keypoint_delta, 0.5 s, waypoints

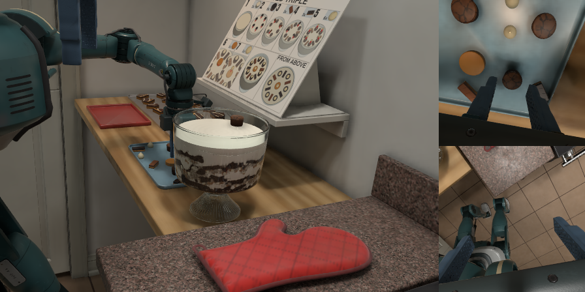R -171 92 582, 0 100 1, 10 1 -99, 110. L -78 434 1073, 1 100 0, 44 0 -90, 41. Camera 487, 2 35 94, 100 -7 0

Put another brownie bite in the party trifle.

R500500500 L500533500498500499498500499
